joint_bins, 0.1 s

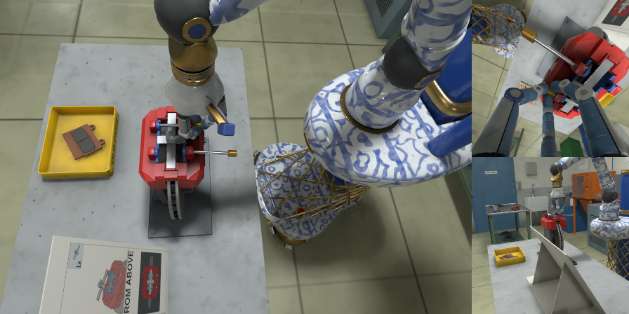R joints -2 21 -1 95 1 64 13, 515 15 279, -2 1 -100, 98 -21 -2, 7, tips 0 -12 146, 12 1 145, -11 1 144. Torso joints 541. Base. Camera 570 286 754, -21 -36 -91, -95 28 11

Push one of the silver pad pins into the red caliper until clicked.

128 128 128 129 128 127 128 51 128 128 128 128 128 128 128 128 128 128 128 128 128
